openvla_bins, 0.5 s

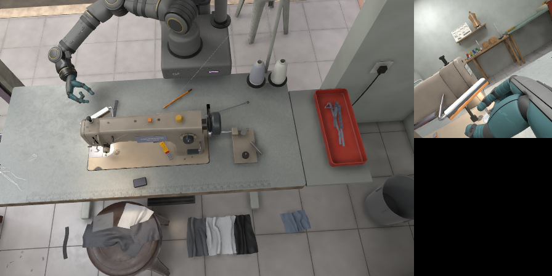R -451 -157 1237, 91 42 2, -38 86 -35, 14, tips 12 20 105, 13 58 106, 5 37 63. Base. Camera 1942, -2 -42 -91

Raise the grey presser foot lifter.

137 202 154 135 139 126 46 128 128 128 128 128 128 128 128 128 128 128 128
